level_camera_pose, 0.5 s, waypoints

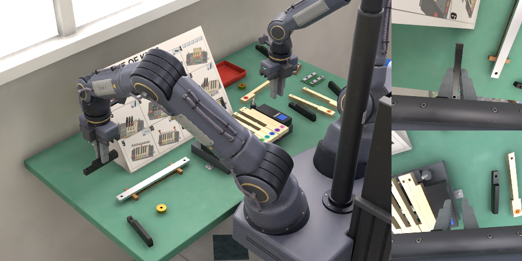R 232 1029 1601, 0 100 0, 83 1 56, 16. L -273 1042 1313, -2 100 -1, 73 1 -68, 11. Base. Camera 1132, -1 59 81, 100 2 0
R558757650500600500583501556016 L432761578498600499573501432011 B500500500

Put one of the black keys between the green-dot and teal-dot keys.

R588760677500600500594499535024 L463756591499600501527501404000
